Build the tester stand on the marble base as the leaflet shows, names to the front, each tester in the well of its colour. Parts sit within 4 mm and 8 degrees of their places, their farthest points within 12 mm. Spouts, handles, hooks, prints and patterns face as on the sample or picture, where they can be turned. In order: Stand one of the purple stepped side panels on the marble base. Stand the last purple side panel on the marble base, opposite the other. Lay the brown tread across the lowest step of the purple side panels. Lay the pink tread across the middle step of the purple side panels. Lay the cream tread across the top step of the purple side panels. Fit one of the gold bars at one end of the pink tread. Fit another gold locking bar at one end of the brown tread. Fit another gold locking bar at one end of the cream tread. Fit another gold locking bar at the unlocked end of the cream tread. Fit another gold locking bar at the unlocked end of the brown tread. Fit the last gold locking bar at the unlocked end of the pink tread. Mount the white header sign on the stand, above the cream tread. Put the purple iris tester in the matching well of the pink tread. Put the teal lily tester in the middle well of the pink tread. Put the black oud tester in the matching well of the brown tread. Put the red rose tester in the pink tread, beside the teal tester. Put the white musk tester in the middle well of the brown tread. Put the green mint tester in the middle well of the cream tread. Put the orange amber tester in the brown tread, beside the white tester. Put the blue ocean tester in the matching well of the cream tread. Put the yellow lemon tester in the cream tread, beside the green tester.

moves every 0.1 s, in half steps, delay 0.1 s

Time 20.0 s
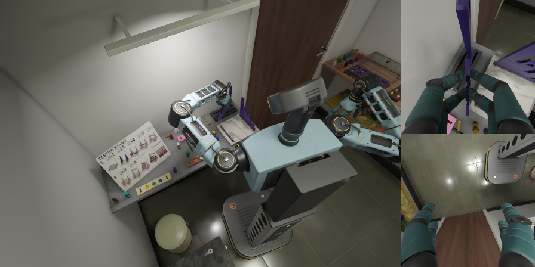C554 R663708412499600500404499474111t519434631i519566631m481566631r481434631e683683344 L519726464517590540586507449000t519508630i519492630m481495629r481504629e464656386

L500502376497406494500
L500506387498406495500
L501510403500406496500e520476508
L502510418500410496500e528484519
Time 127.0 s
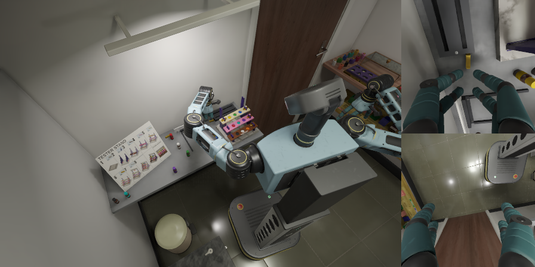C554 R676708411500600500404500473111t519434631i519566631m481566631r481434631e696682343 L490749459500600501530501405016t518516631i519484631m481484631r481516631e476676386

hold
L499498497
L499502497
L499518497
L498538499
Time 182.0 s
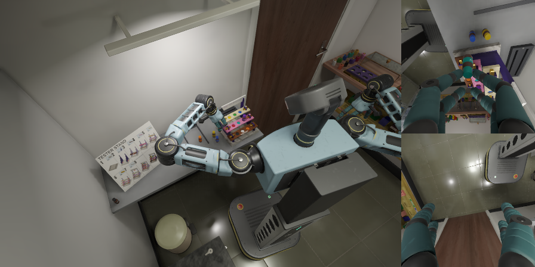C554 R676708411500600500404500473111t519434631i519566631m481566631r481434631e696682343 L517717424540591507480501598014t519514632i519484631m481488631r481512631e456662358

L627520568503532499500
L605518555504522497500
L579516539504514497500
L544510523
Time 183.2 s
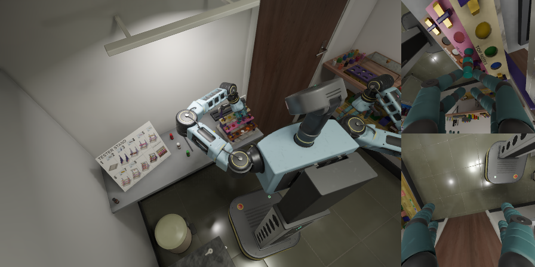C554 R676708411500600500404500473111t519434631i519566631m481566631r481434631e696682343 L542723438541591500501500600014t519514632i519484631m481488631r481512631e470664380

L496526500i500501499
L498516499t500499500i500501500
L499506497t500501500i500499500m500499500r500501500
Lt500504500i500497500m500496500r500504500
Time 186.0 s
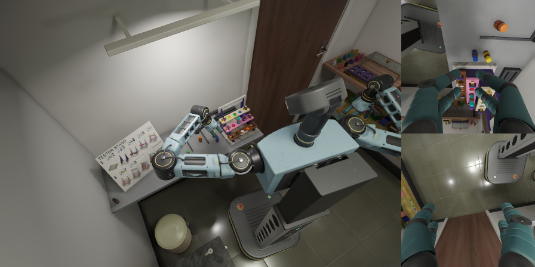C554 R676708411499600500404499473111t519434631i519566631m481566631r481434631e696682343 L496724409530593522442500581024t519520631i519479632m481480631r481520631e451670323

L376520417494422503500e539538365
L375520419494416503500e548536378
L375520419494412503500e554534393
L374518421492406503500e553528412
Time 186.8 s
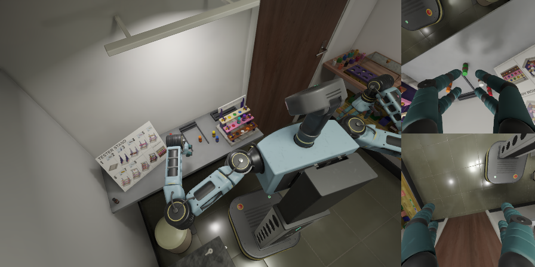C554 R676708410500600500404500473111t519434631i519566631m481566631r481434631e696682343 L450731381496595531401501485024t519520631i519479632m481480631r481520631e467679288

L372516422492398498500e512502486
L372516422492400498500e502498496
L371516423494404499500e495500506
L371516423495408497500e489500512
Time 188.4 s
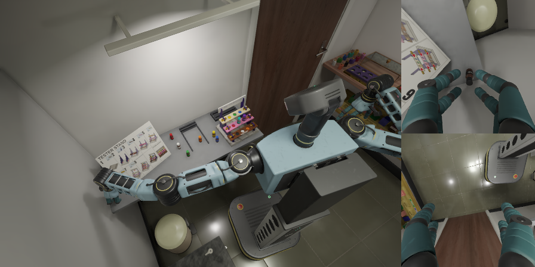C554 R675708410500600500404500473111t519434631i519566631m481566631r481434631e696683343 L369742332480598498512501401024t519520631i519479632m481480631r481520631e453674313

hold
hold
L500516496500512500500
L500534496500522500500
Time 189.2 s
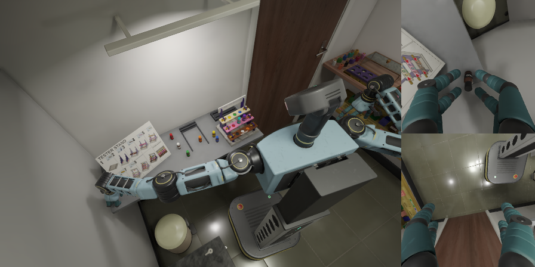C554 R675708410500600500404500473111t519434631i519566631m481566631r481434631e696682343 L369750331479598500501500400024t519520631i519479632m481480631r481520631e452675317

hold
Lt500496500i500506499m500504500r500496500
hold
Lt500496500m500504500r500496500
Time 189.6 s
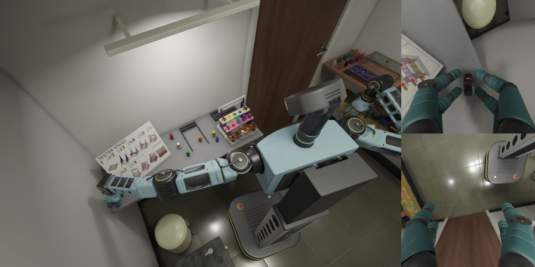C554 R675708410500600500404500473111t519434631i519566631m481566631r481434631e696682343 L369751331479598500501501400020t519518631i519482631m481481631r481519631e452675317

Lt500497499i500507498m500506498r500494498
Lt500489495i500519492m500519492r500482492
Lt500496499i500506498m500507498r500494498
Lt500492497i500512494m500516493r500484493
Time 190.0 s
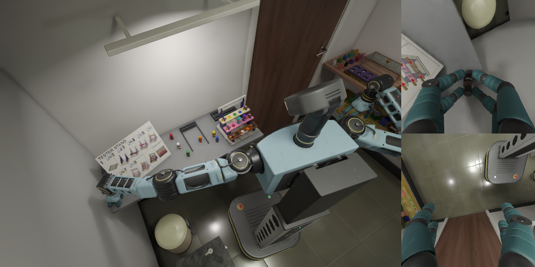C554 R675708410500600500404500473111t519434631i519566631m481566631r481434631e696682343 L369751331479598500501501400000t519510628i519494627m481486630r481514630e452675317

Lt500506503i500490504m500499501r500501501
Lm500498501r500501502
Lr500501502
Lm500499501r500500501
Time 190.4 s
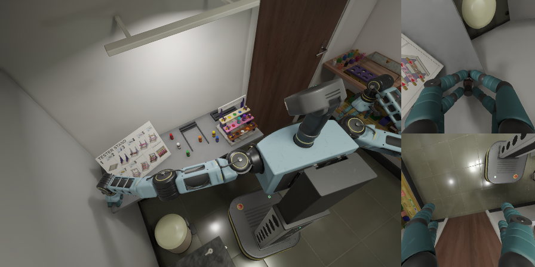C554 R675708410500600500404500473111t519434631i519566631m481566631r481434631e696682343 L369751331479598500501500400010t519514630i519488630m481485631r481516631e452675317

hold
L501498498m500501500
L501490498
L503482499r500499499
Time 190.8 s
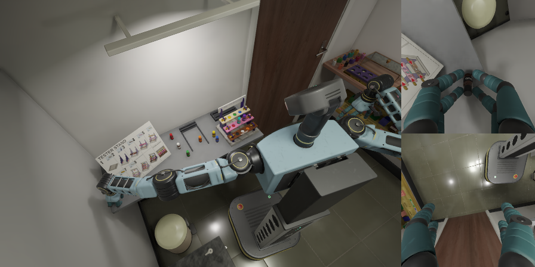C554 R675708410500600500404500473111t519434631i519566631m481566631r481434631e696682343 L369751331479598500501501400013t519515631i519486631m481484632r481516632e452675317

L502484501
hold
hold
hold
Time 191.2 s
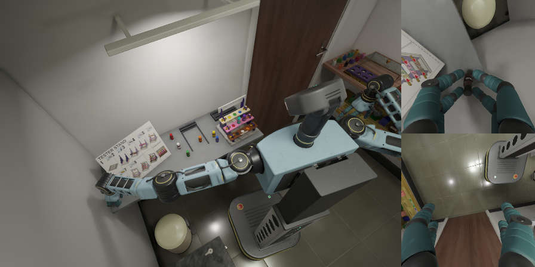C554 R675708410500600500404500473111t519434631i519566631m481566631r481434631e696682343 L369749331479598500501501400013t519515631i519485631m481484631r481515631e453675316

L509484505500512500500
L519472507500528500500
L535468519500556500500
L552472525499578502500
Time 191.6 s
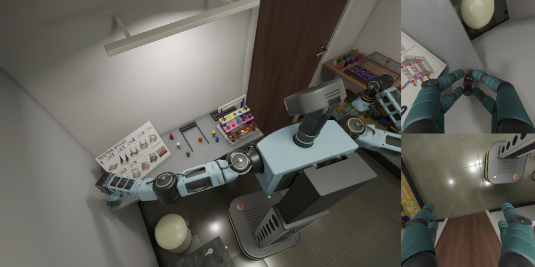C554 R675708410500600500404500473111t519434631i519566631m481566631r481434631e696682343 L371746332480598503490500401014t519515631i519485631m481484631r481515631e455675309

L564478533500596500500m500502499
L571484537500602500500
L574490541501606498500
L575492542501606498500r500499500
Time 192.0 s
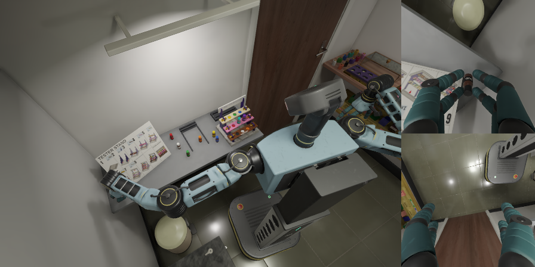C554 R675708410500600500404500473111t519434631i519566631m481566631r481434631e696682343 L382742338484598513437499423014t519515631i519485631m481485631r481515631e460676298

L579492543501606498500
L582492543501606498500e517506477
L584492546501606498500e510504485
L586492547499606497500e506506492
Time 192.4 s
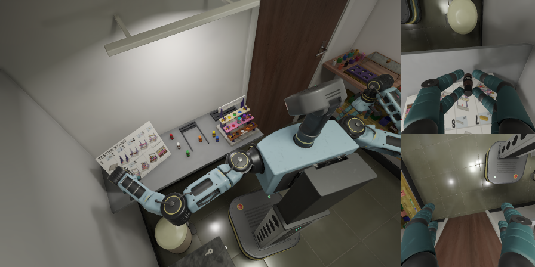C554 R675708410500600500404500473111t519434631i519566631m481566631r481434631e696682343 L396741346495598520403499478014t519515631i519485631m481485631r481516631e463677294

L589492549499606497500r500498500e501502498
L593490551499606497500e500500500
L597488553499606497500m500501500e495496506
L600486555499606497500r500498499e493496510
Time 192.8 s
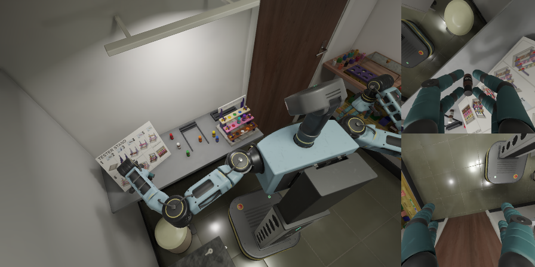C554 R675708410500600500404500473111t519434631i519566631m481566631r481434631e696682343 L412739355508598518409499542014t519515631i519485631m481485631r481515632e463677293

L603482558499604497500e491498513
L608478561499604497500
L614476562499604497500
L620474565499606497500
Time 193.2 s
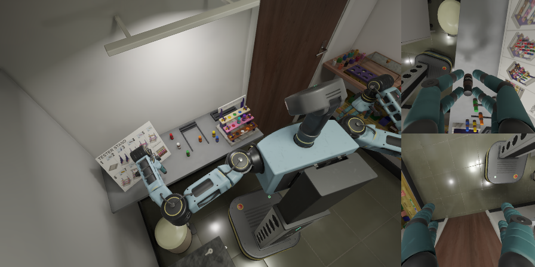C554 R675708410500600500404500473111t519434631i519566631m481566631r481434631e696682343 L430736365516598508453500588014t519515631i519485631m481485631r481515631e461676296

L625470568497606496500
L631468569497606496500
L633466569497606496500
L633468569499606497500
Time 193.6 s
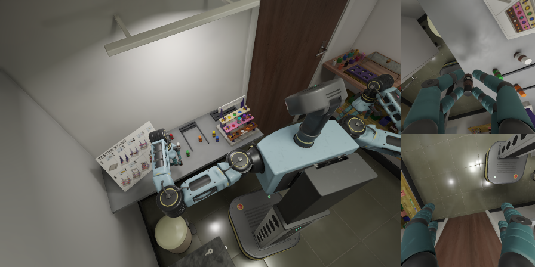C554 R676708410500600500404500473111t519434631i519566631m481566631r481434631e696682343 L453730377517598495517502598014t519515631i519485631m481485631r481515631e456673306

L629470568499606497500m500502499
L622474559499598497500
L585482540499568497500
L544492519499534497500
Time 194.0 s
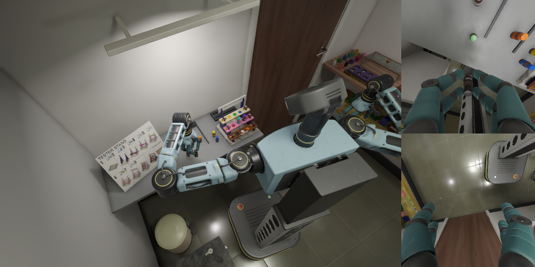C554 R676708411500600500404500473111t519434631i519566631m481566631r481434631e696682343 L474725388511598485572503569014t519515631i519485631m481485631r481515631e451670323

hold
hold
Lm500502500
hold
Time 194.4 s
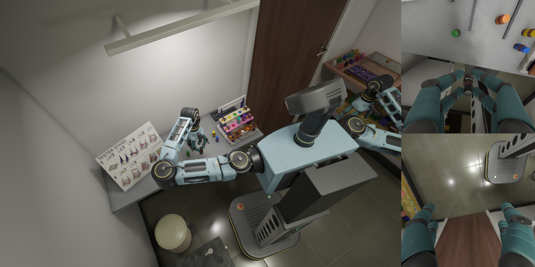C554 R676708410500600500404500473111t519434631i519566631m481566631r481434631e696682343 L478724389510598484578502563014t519515631i519485631m481485631r481515631e451670325

hold
hold
hold
Re500498500 L540492519500536500500e497486544
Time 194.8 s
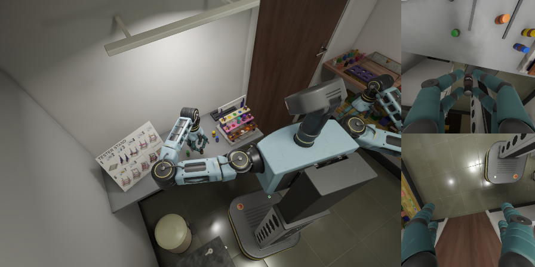C554 R676708410500600500404500473111t519434631i519566631m481566631r481434631e696682343 L478724389510598484578502563014t519515631i519485631m481485631r481515631e451670325

L579484539500572500500
L604482552500598500500
L606486553500604500500m500502499
L601490548500604500500
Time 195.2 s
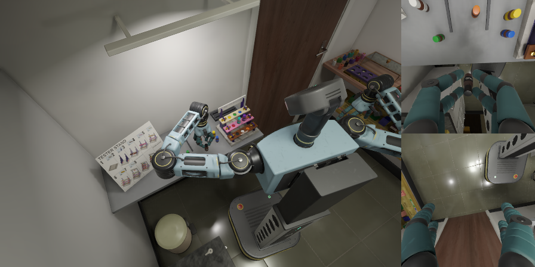C554 R676708411500600500404500473111t519434631i519566631m481566631r481434631e696682343 L491722396502598481597503524014t519515631i519485631m481485631r481515631e451666344

L595494543501604498500e535476615
L588498539501604498500
L583502536501606498500
L579506534501606498500
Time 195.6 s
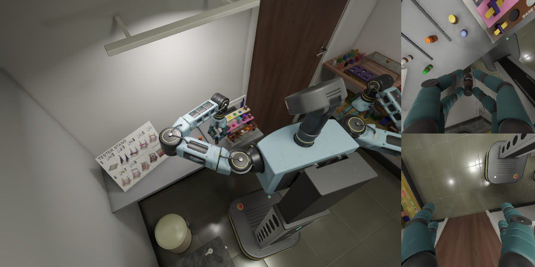C554 R676708411500600500404500473111t519434631i519566631m481566631r481434631e696682343 L507721405490598483592503460014t519515631i519485631m481485631r481515631e458662363

L574508532501604498500
L567512528501604498500
L563514526501604498500e542498554
L558518523501604498500e539500545
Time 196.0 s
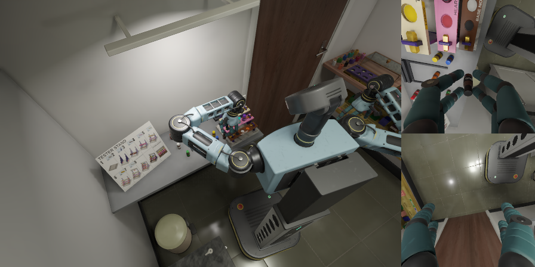C554 R676709411500600500404500473111t519434631i519566631m481566631r481434631e696682343 L520723411482598493548502412014t519515631i519485631m481485631r481515631e466662376

L553520523501604498500e532498535
L548524521501604498500
L544526519501604498500
L542526515501600498500
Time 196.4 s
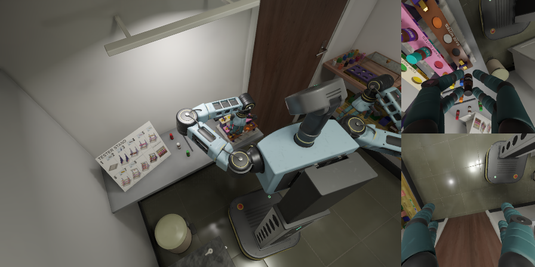C554 R676709411500600500404500473111t519434631i519566631m481566631r481434631e696682343 L530727416481598505484502401014t519515631i519485631m481485631r481515631e472663382

L538526513501596498500
L530524511501584498500r500498499
L523520508500568500500
L512512504500540500500
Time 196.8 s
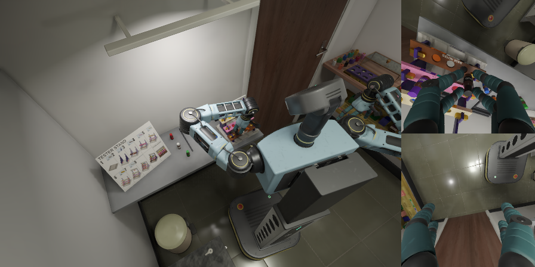C554 R676708411500600500404500473111t519434631i519566631m481566631r481434631e696682343 L537732419488598514433502426014t519515631i519485631m481485631r481515631e473665384

hold
L501500498501504498500
hold
hold
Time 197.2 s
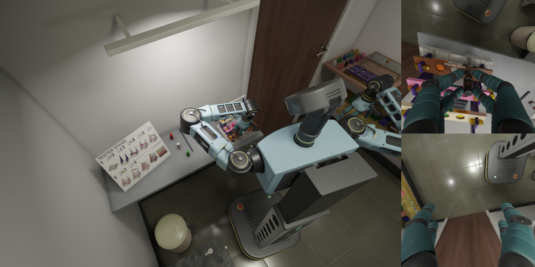C554 R676708411500600500404500473111t519434631i519566631m481566631r481434631e696682343 L538733419490598516424503435014t519515631i519485631m481485631r481515631e473665384

hold
hold
L497500496
L496500495
hold
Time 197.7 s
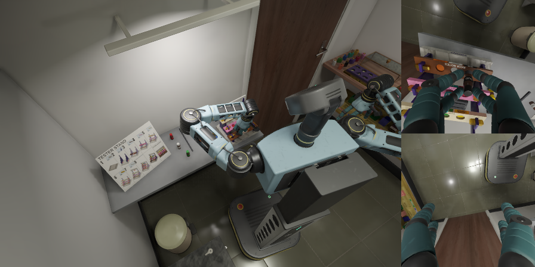C554 R676709411500600500404500473111t519434631i519566631m481566631r481434631e696682343 L538733419490598516424503435014t519515631i519485631m481485631r481515631e473665384

hold
hold
L497512501m500501499
L497524505498502499500m500501500
L496528503
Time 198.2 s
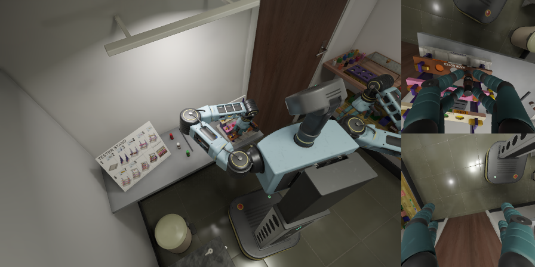C554 R676708411500600500404500473111t519434631i519566631m481566631r481434631e696682343 L538734419490598516424503435014t519515631i519485631m481485631r481515631e473666384

L497524501t500505500i500494500m500496500r500504500
L498514499m500495499r500505500
Lr500505500
L499502497i500498500m500498500
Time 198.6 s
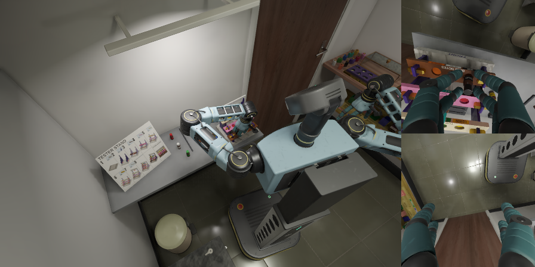C554 R676708411500600500404500473111t519434631i519566631m481566631r481434631e696682343 L538738420490598515424502435022t519519631i519481631m481481631r481518631e473668384

hold
hold
hold
L497478496500498500500
L495458497500494500500
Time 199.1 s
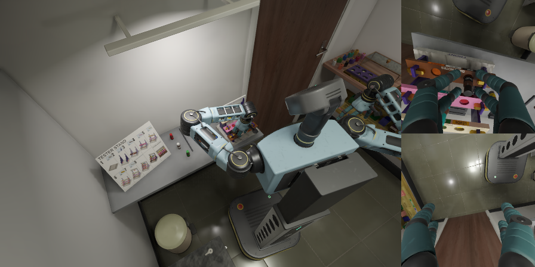C554 R676709411500600500404500473111t519434631i519566631m481566631r481434631e696682343 L538738420490598515424502435024t519520631i519480631m481480631r481520631e473668384

L481452497500472500500
L464458495498448499500
L447470493498424499500
L435482491497408496500e473490470
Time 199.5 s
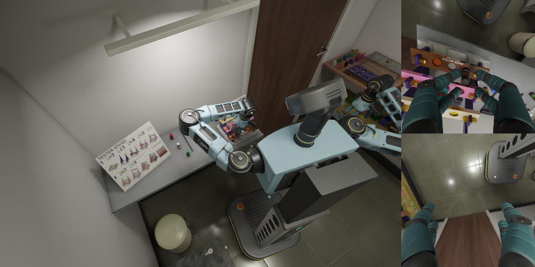C554 R676709411499600500404499473111t519434631i519566631m481566631r481434631e696682343 L534730419488599512439502421024t519520631i519480631m481480631r481520631e471665381

L428492492497400496500
L423496491499398497500
L420500494499398497500
L420502494499400497500
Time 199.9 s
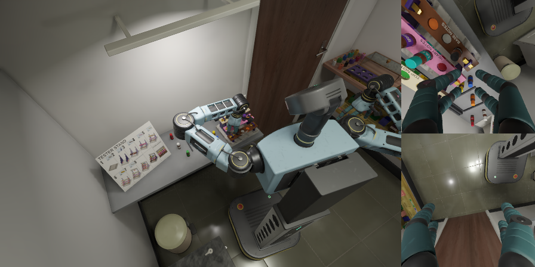C554 R676708411499600500404500473111t519434631i519566631m481566631r481434631e696682343 L521729418486599503497502400024t519520631i519480631m481480631r481520631e464665374

L416504497502400496500
L411506497502398496500
L405506500502398496500
L402506503504398497500e472504445
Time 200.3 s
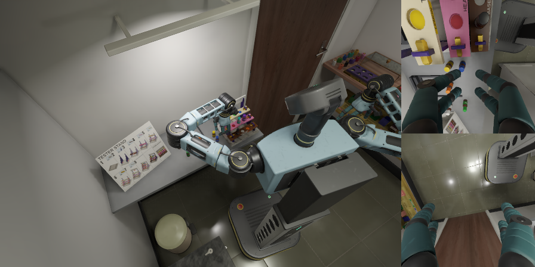C554 R676708411499600500404499473111t519434631i519566631m481566631r481434631e696682343 L505730418490599495557501418024t519520631i519480631m481480631r481520631e458667364

L395506506503400499500e477504449
L391508511503400499500e481502454
L387510513503400499500
L385510517504398500500
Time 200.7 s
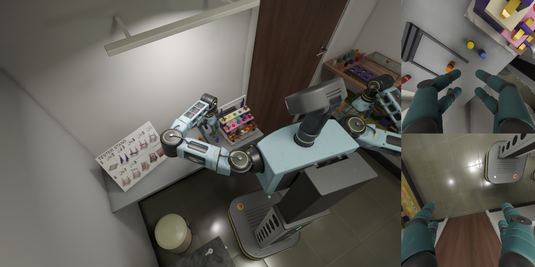C554 R676708411500600500404500473111t519434631i519566631m481566631r481434631e696682343 L489731419495600491592501461024t519520631i519480631m481480631r481520631e455667357

L389508519506400501500
L393510519505400503500
L401510521505400503500
L410512521504400502500
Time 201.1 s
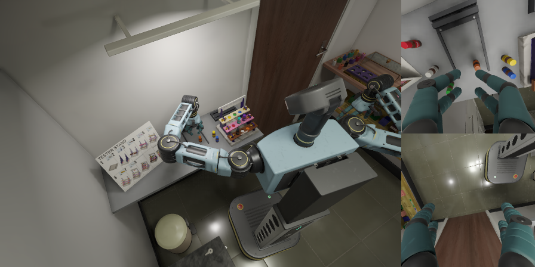C554 R676708411500600500404500473111t519434631i519566631m481566631r481434631e696682343 L466733423502600493595500531024t519520631i519480631m481480631r481520631e453669352

L419512521504400505500
L426512520504400505500e505502512
L433512519503400506500e506500514
L439514518502400505500e505502516
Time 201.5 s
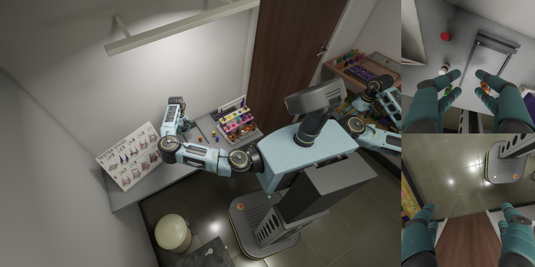C554 R676708411500600500404500473111t519434631i519566631m481566631r481434631e696682342 L451736427504600497558501582024t519520631i519480631m481480631r481520631e454670353

L445514519502398505500e506504519
L450514517502398505500e508504520
L455512517502400505500
L460512513502406505500
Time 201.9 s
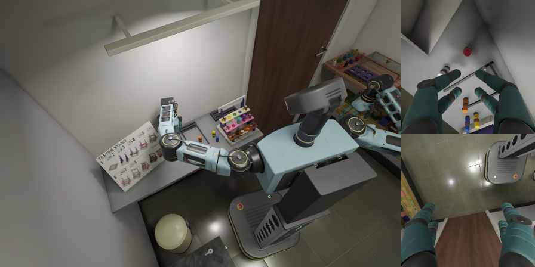C554 R676708411500600500404500473111t519434631i519566631m481566631r481434631e696682342 L441738430503600499497501600024t519520631i519480631m481480631r481520631e455671357

L468510510502420505500
L477508509500438504500
L488504505501462503500
hold
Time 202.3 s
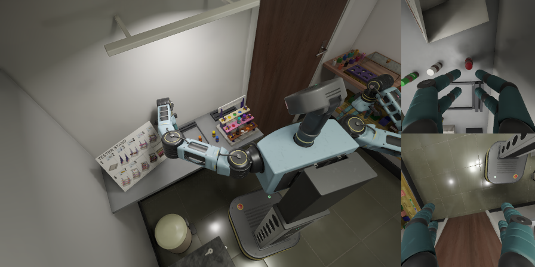C554 R676708411500600500404500473111t519434631i519566631m481566631r481434631e696682342 L436740432500600500455500589024t519520631i519480631m481480631r481520631e456672360

hold
hold
hold
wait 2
L503500499
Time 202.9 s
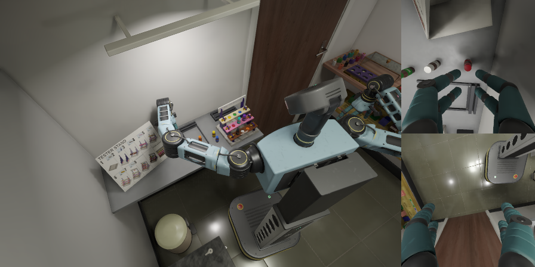C554 R676708411500600500404500473111t519434631i519566631m481566631r481434631e696682342 L435740433500600500448500586024t519520631i519480631m481480631r481520631e456672360

hold
hold
L501498498
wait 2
L502518496
L502536496498500499500
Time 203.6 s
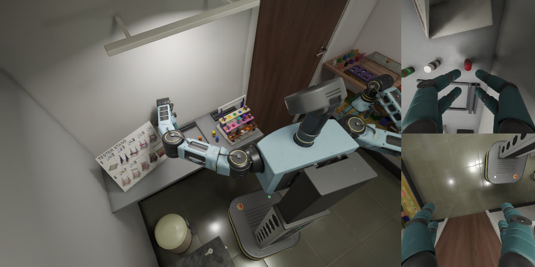C554 R676708411500600500404500473111t519434631i519566631m481566631r481434631e696682342 L435741433500600500448500586024t519520631i519480631m481480631r481520631e456672360

L502548496
L501544498
L499528497
hold
